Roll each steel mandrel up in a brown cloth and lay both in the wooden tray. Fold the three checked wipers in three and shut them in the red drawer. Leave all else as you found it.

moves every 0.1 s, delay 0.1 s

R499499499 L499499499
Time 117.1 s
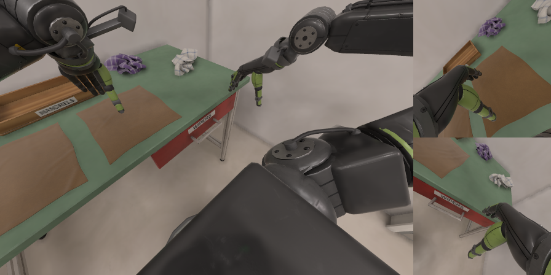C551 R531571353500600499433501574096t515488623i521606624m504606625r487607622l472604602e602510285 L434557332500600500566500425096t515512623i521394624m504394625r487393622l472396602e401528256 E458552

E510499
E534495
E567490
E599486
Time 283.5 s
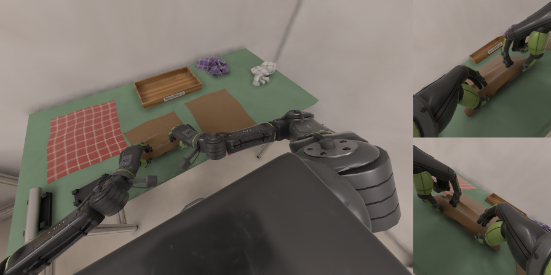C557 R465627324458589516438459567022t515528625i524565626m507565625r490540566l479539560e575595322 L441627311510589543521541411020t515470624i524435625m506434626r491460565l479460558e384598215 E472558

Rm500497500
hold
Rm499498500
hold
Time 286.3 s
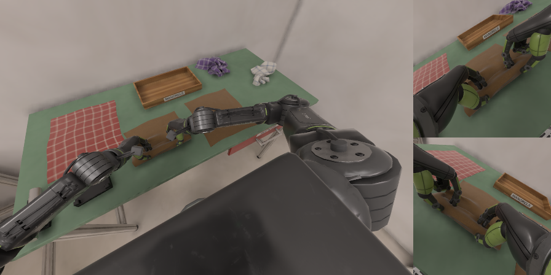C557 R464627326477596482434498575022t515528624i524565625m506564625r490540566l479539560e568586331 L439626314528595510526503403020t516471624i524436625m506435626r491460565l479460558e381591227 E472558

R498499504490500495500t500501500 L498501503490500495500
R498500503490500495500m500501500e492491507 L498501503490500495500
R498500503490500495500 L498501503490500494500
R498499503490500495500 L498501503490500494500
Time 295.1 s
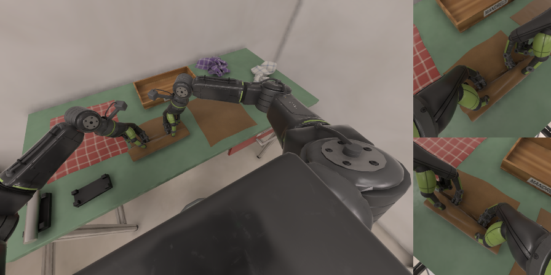C557 R459627336498580441439546565022t515529624i524565625m506566625r490540566l479539560e551578338 L433627324550581469520454413022t515472624i524435625m506435625r491460565l479461559e384583247 E472558

R499500502494500497500 L498501502493500496500
R499500501496500498500 Lt499499501
Lt499498501
L501499499
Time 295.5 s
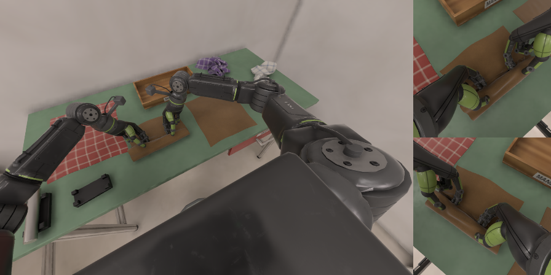C557 R458627337503573432442557558021t515529624i524565625m506566625r490540566l479539560e547578338 L433627325555573460517443419023t515473624i524435625m506435625r491460565l479461559e386582251 E472558

hold
Lt499497499
hold
hold
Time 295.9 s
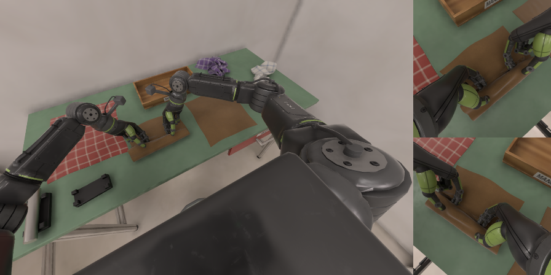C557 R458627337503573431443557558022t515529624i524565625m506566625r490540566l479539560e547578338 L433627325555573460517443419023t515473625i524435625m506435625r491460565l479461559e386582251 E472558

E502500
Lt499497499 E517500
E544500
E574500
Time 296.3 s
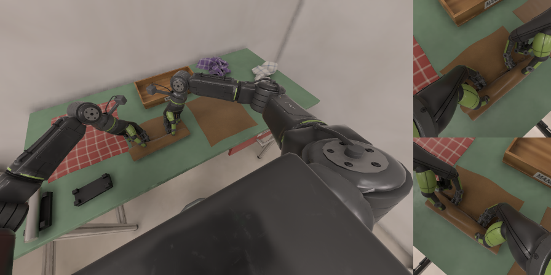C557 R460627338502573431444557559021t515529624i524565625m506566625r490540566l479539560e548578337 L434627326554573459515443419022t515472625i524435625m506435625r491460565l479461559e386582253 E473558

E593500
E590500
E567500
hold
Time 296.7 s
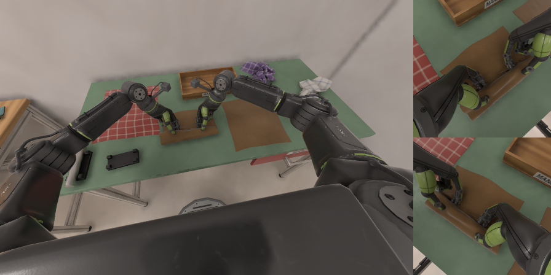C557 R497627344479573435467557575022t515529624i524565625m506566625r490540566l479539560e580578314 L469627342537573443487443419022t515472624i524435625m506435625r491460565l479461559e399582289 E493558

hold
hold
hold
hold
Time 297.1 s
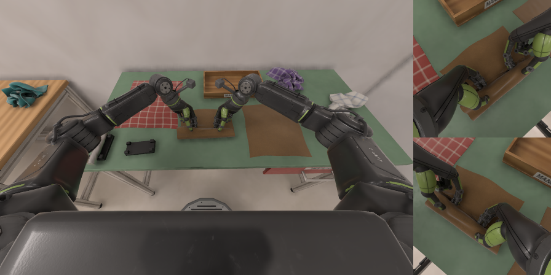C557 R511627344470573438477557579022t515529624i524565625m506566625r490540566l479539560e589578303 L483627345529573439477443421022t515472624i524435625m506435625r491460565l479461559e407582302 E500558

hold
hold
R500493500504499499500 L500494500503501501500
R500487502507498499500 L500489502507502501500
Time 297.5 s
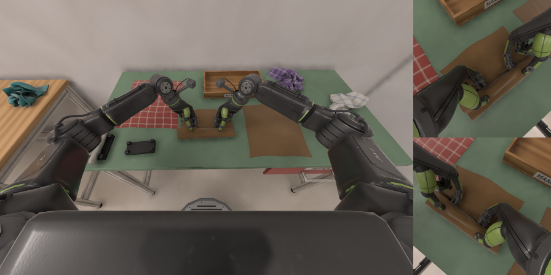C557 R511627344470573438477557579022t515529624i524565625m506566625r490540566l479539560e590578303 L483627345529573439477443421022t515472624i524435625m506435625r491460565l479461559e407582302 E500558

R500484502509497499500 L500485503510503501500t500499499
R500484501510496498500 L500484501511503501500t501501500
R500485500512496498500 L500486500511503502500t501502501
R500488498512496498500 L500488499511504502500
